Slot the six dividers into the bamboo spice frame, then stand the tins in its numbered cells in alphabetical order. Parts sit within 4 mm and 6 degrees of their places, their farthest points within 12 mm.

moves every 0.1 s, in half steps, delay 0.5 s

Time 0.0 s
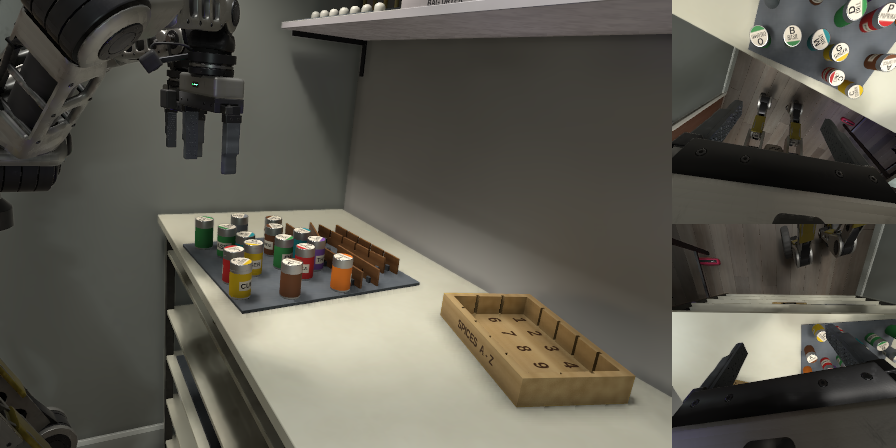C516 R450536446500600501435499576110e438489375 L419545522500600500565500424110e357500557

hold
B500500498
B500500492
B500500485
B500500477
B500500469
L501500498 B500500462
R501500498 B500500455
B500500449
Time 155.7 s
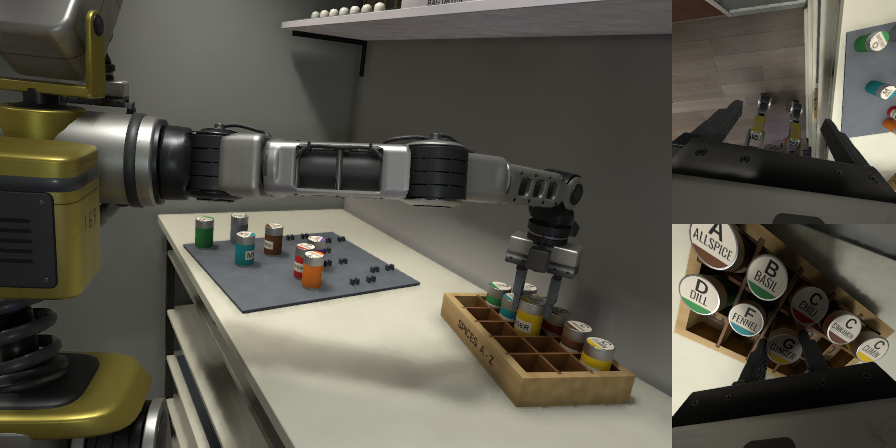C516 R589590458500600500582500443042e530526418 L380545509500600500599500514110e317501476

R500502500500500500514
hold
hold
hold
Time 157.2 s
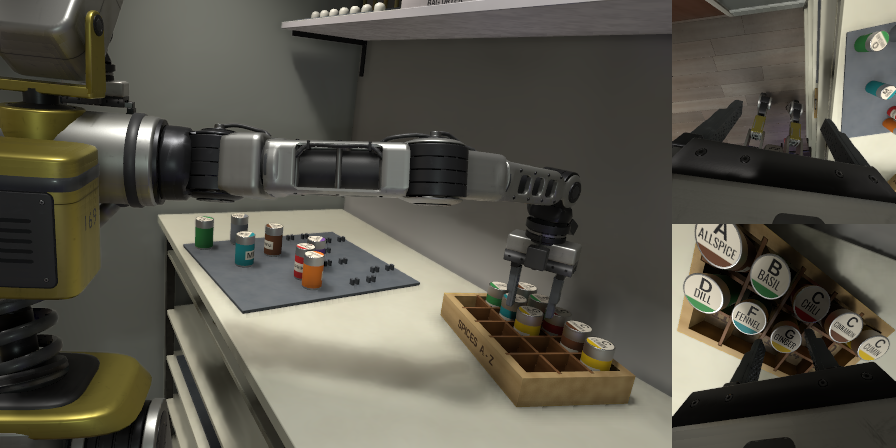C516 R587583459500600500583500444056e529523416 L380545509500600500599500514110e317501476

R381502564501468503500
R381502564499468502500e507506521
R381502564499468502500e512514535
R381502564501468503500e513518545
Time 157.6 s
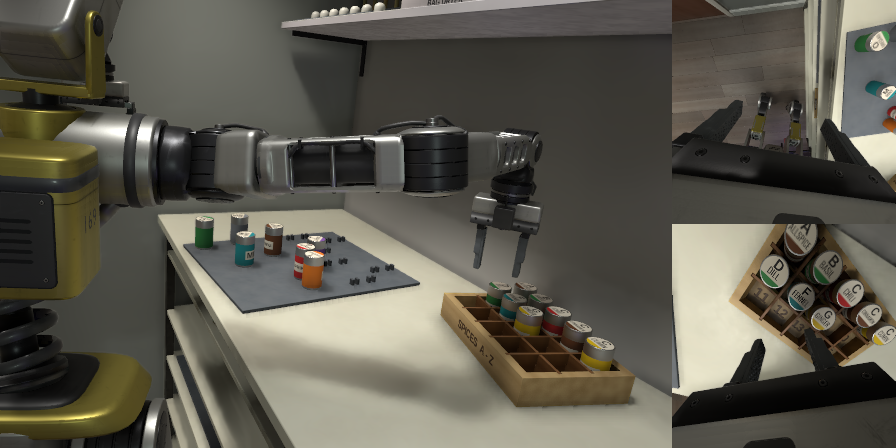C516 R571575468501600500591499459056e527520410 L380545509500600500599500514110e317501476

R383502564501468503500
R384500563500468500500
R384502563500468500500
R384502563499468502500
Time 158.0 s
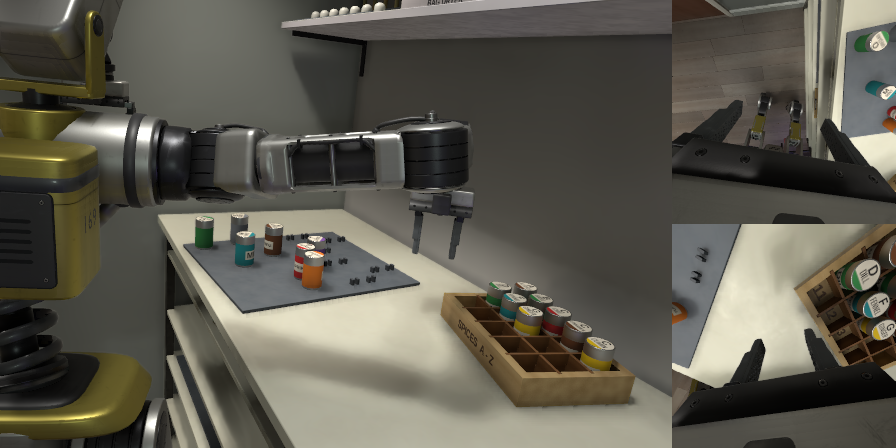C516 R545574482501600500598499482056e527520412 L380545509500600500599500514110e317501476

R384500563499468502500
R384502563502468501500
R385504561502468501500
R385508561500468500500e455542621
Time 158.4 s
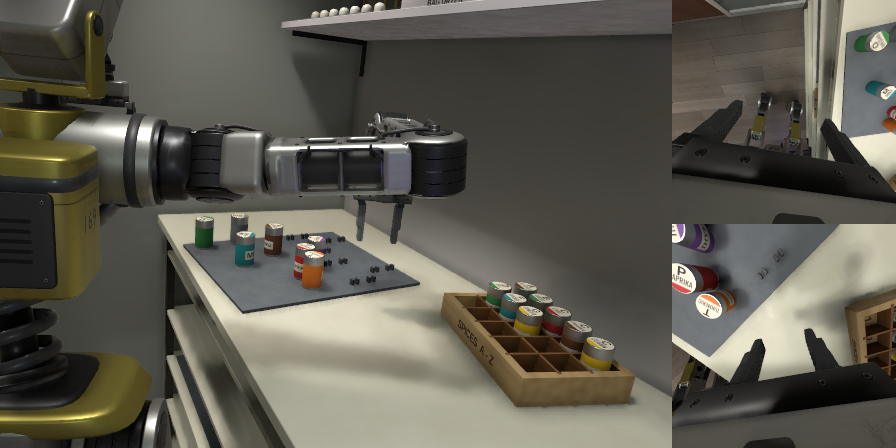C516 R519575496501600500600499506056e530524424 L380545509500600500599500514110e317501476

R386512564500468500500e445532615
R389520561500470500500
R394526556502472501500
R412532546501476503500
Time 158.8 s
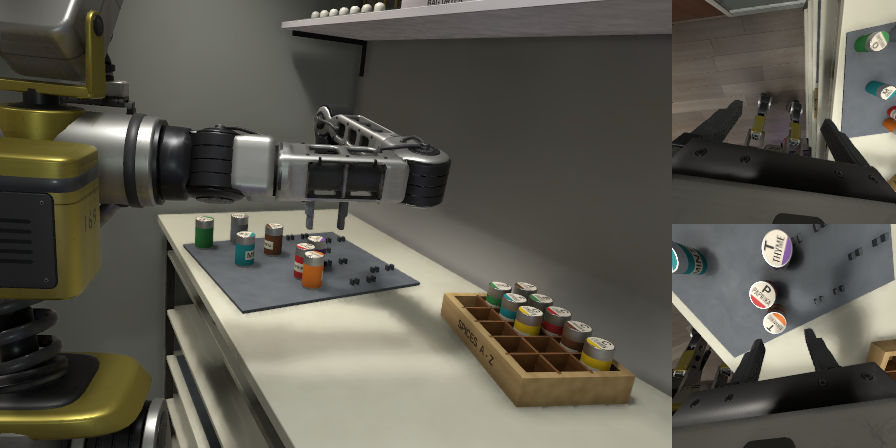C516 R490575511500600500594500533056e527536455 L380545509500600500599500514110e317501476

R434534534500480500500
R461530521500488500500
R481524511
hold
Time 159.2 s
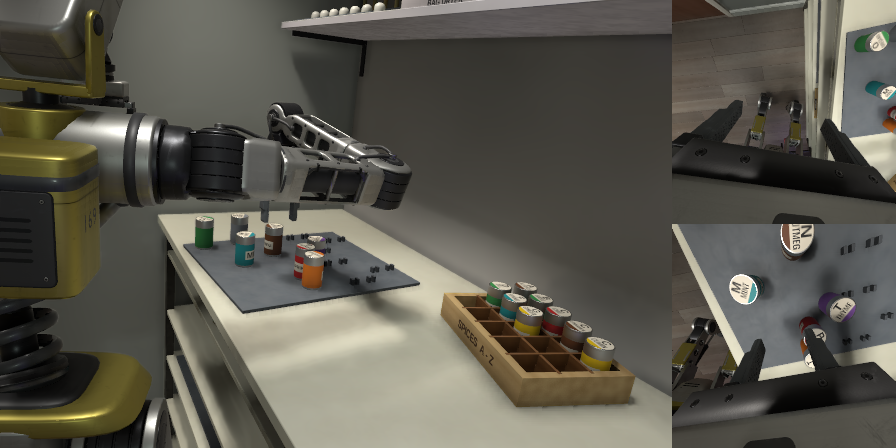C516 R465578524501600500584500554056e513543478 L380545509500600500599500514110e317501476

R500504500
hold
hold
R500520500500496500500
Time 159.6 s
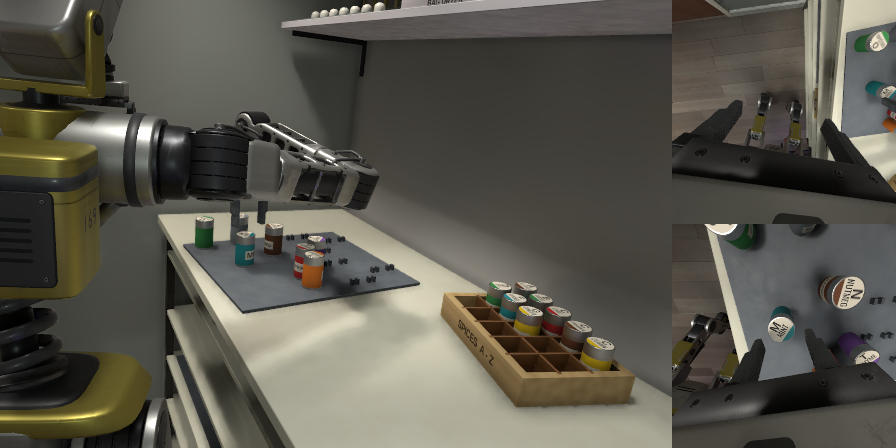C516 R453585531500600500577500564056e506546485 L380545509500600500599500514110e317501476

R498542499
R500544500500498500500
R500534500
R500520500
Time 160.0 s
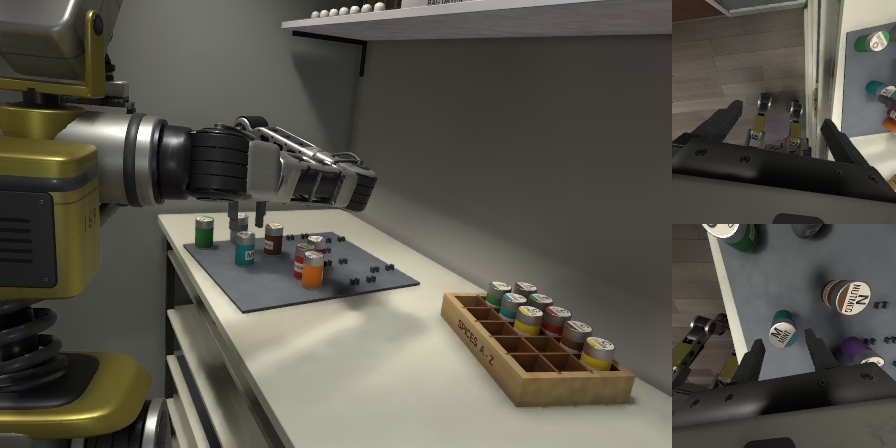C516 R452586531500600500577500564056e506546485 L380545509500600500599500514110e317501476

hold
hold
hold
R500498500500500500482
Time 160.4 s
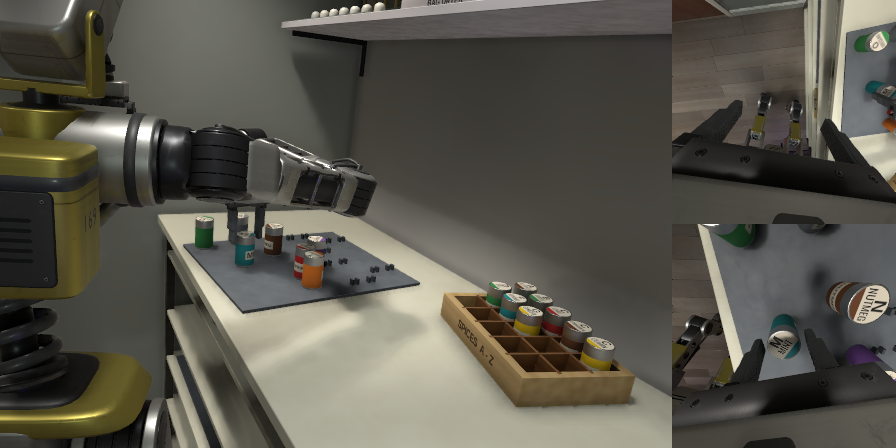C516 R452594531500600500575500566056e506549484 L380545509500600500599500514110e317501476

hold
hold
hold
R500492500
R500476500500500500494
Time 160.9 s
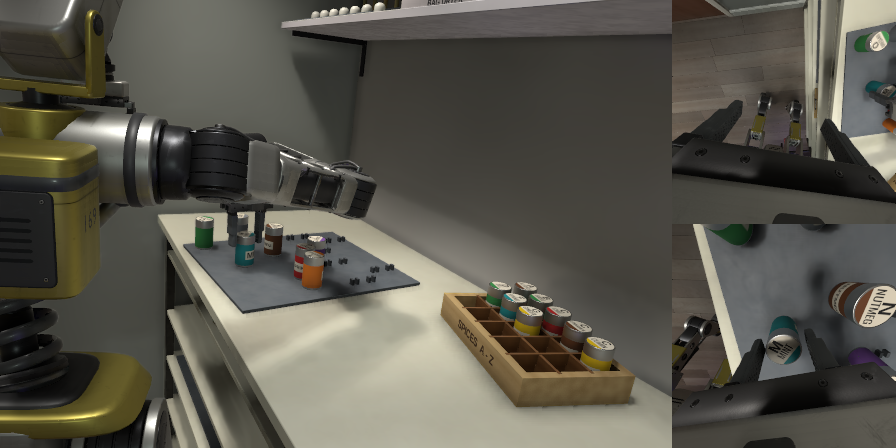C516 R452595531500600500575500566050e506550484 L380545509500600500599500514110e317501476

R504448496502502501500
R513418491500508500500
R536410478500522500500e529450483
R565422459500540500500e552450454
R591446443500554500500e566464426
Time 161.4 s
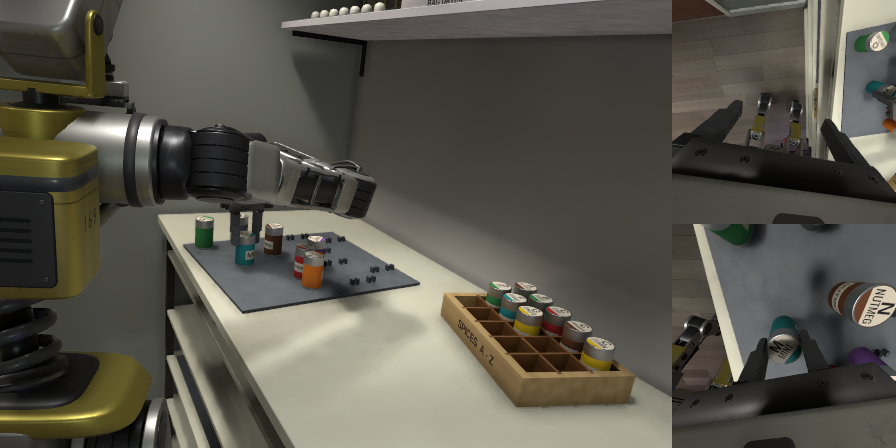C516 R452594531500600500575500566042e506549484 L380545509500600500599500514110e317501476

R602472435497560501500
R605490432497562501500
R607498433498564499500
R607500433500564500500
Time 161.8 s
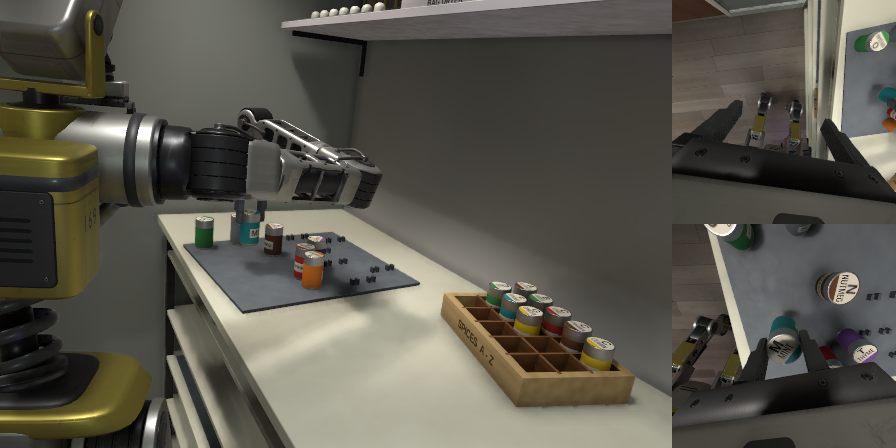C516 R458577528500600501583499556042e513540479 L380545509500600500599500514110e317501476

R607500433500564500500
R609500434498564499500
R609500434498564499500
R607500433500564500500
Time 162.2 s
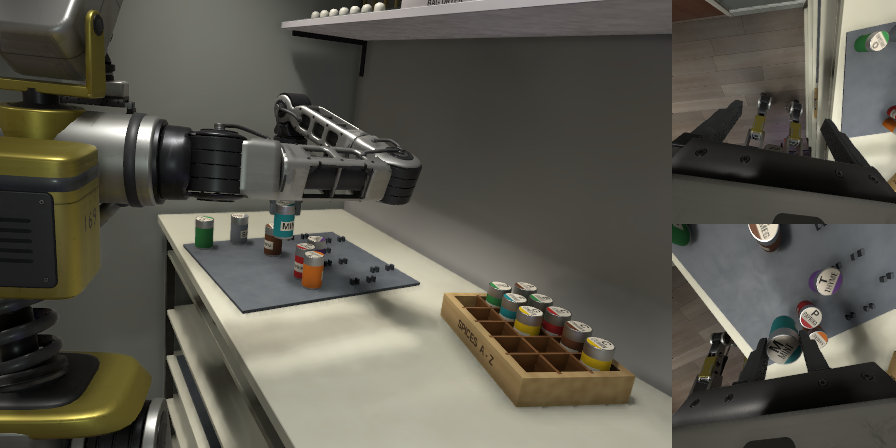C516 R480571513500600500599500514042e527534456 L380545509500600500599500514110e317501476

R608500431500564500500e486472403
R607498433498564499500e483482418
R607498433498564499500e481486430
R607500433501564498500e480488441
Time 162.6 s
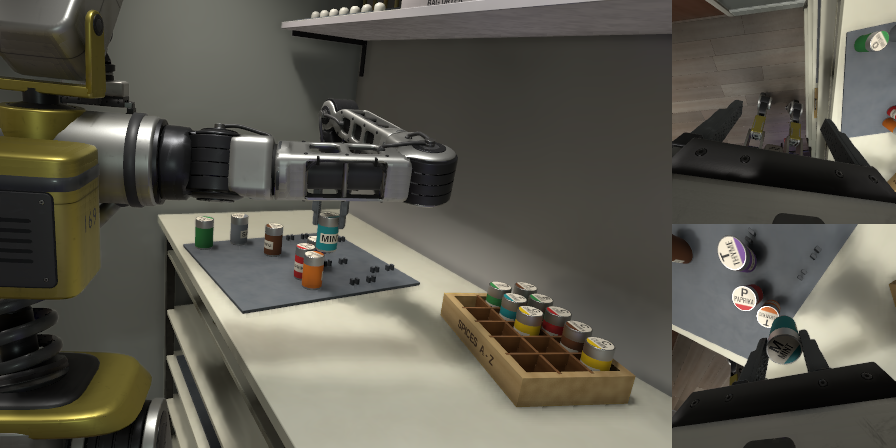C516 R504572499500600500594500465042e531527429 L380545509500600500599500514110e317501476

R609500434501564498500
R609500434498564499500
R607500433498564499500
R607500433498564499500e495500488
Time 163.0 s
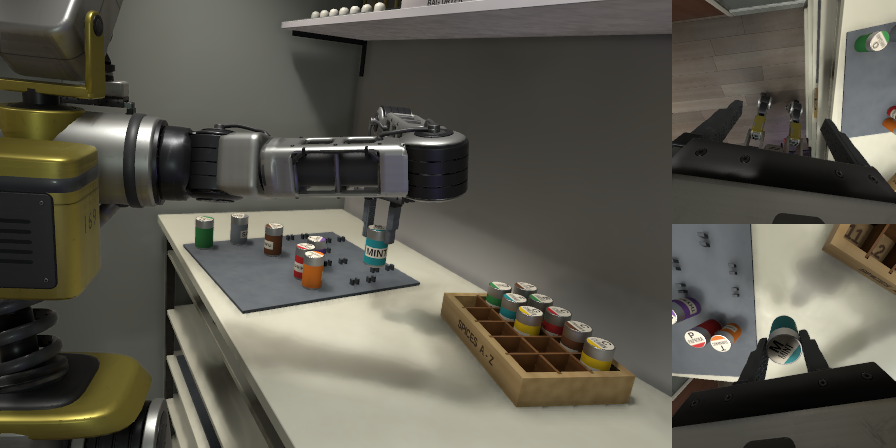C516 R528571484499600500566500425042e527522410 L380545509500600500599500514110e317501476

R607498433499564497500
R606500435501562498500
R603500437500560500500
R592500445498554499500
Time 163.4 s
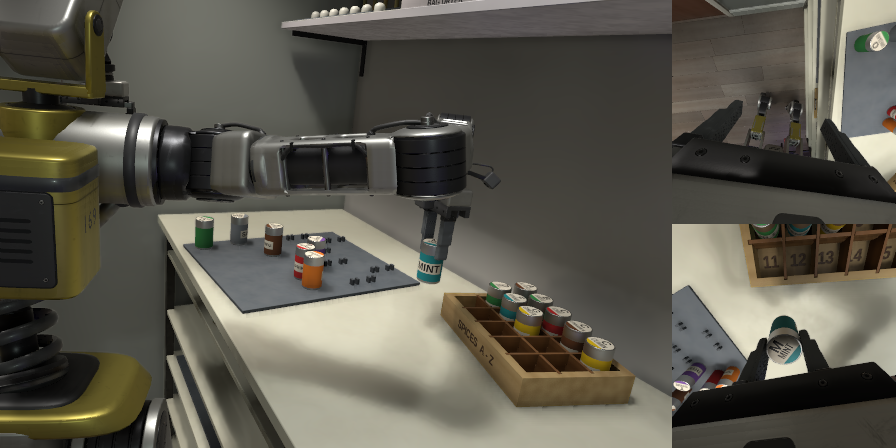C516 R552572469499600500522500402042e524519402 L380545509500600500599500514110e317501476

R576500455498544499500
R554500469498532499500
R534500481499520497500
R519500494499510497500
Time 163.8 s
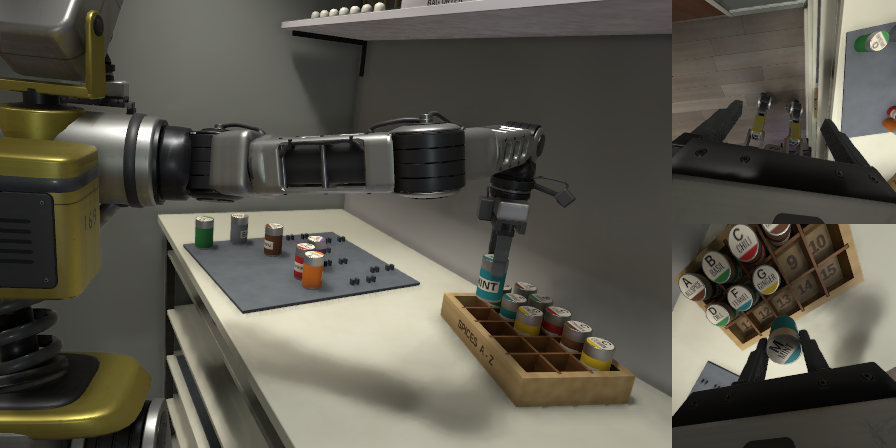C516 R576572454499600501474501404042e524519404 L380545509500600500599500514110e317501476

R507498499
hold
hold
hold
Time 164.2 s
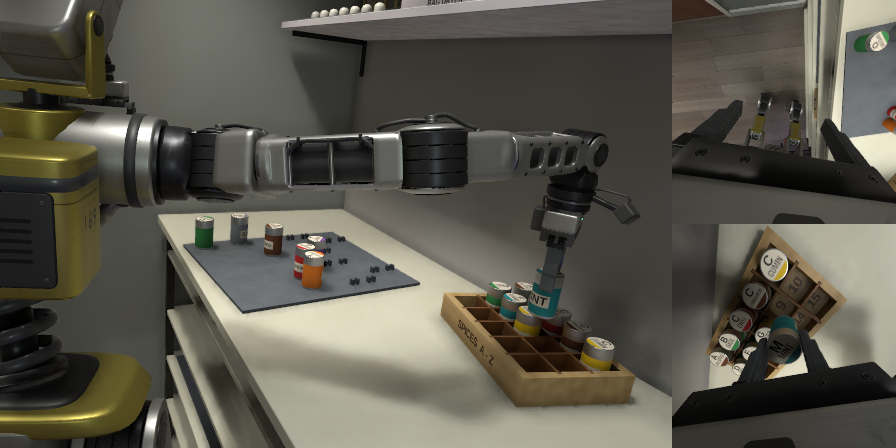C516 R590572445499600500446500416042e527520411 L380545509500600500599500514110e317501476

R500518500
R500538500
R500556500e503526495
R500566500
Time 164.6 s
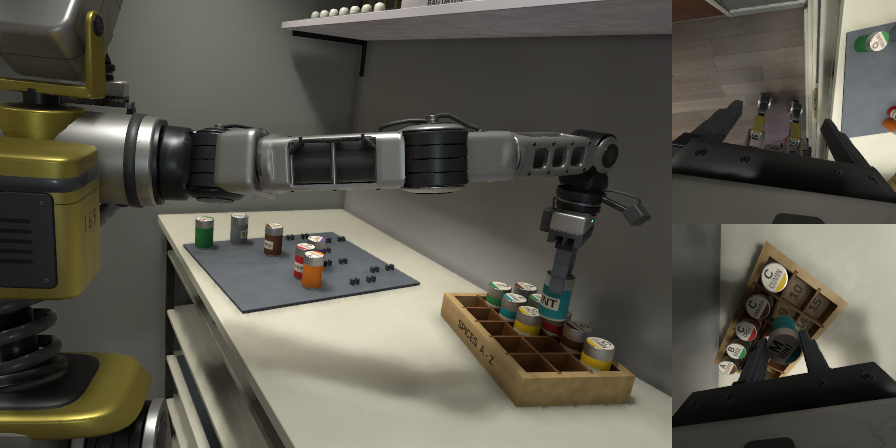C516 R592571444500600500443500418042e527520411 L380545509500600500599500514110e317501476

R500564500
R500554500
R500540500
R500530500
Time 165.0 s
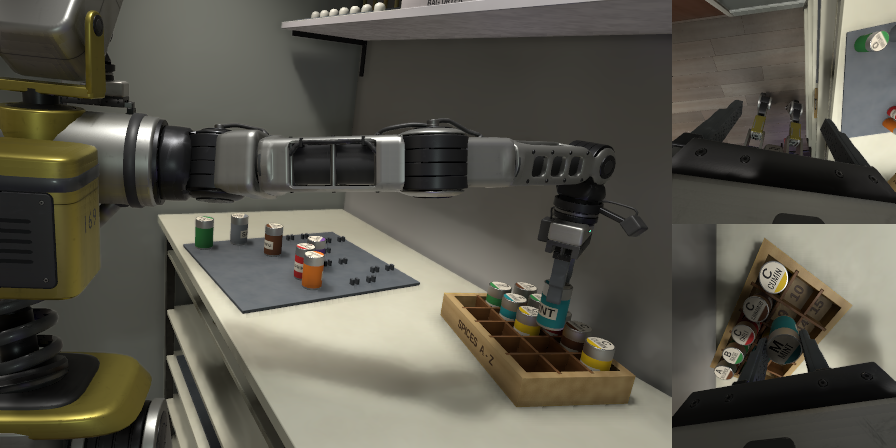C516 R592577444500600500443500418042e527522411 L380545509500600500599500514110e317501476

R500520500
R500512500
hold
R500502500
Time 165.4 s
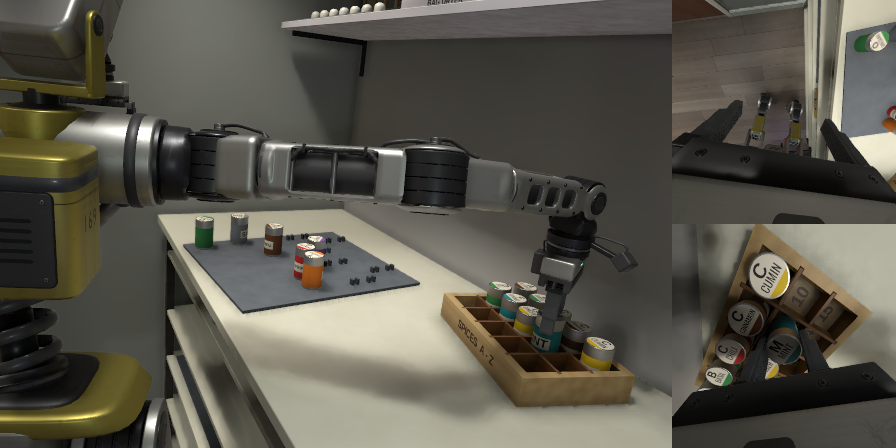C516 R592591444500600500444500417042e528527411 L380545509500600500599500514110e317501476

R500502500
hold
R500502500502500501513
hold
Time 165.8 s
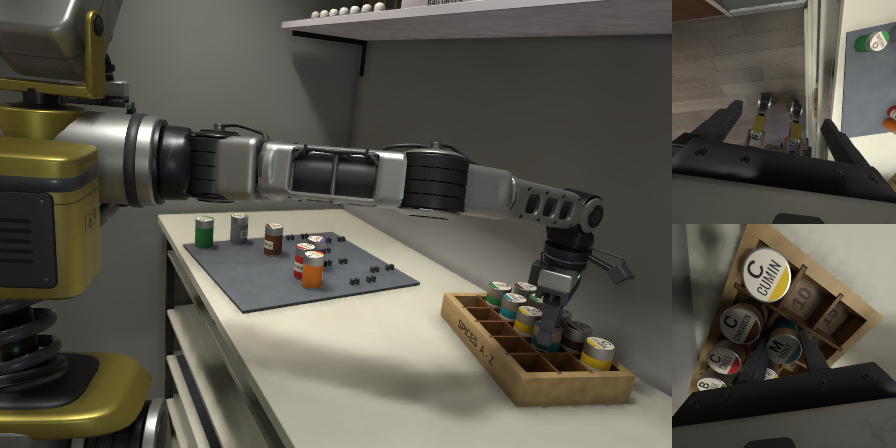C516 R592594444500600500443500418042e528528411 L380545509500600500599500514110e317501476

hold
hold
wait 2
R500484500
R499462502
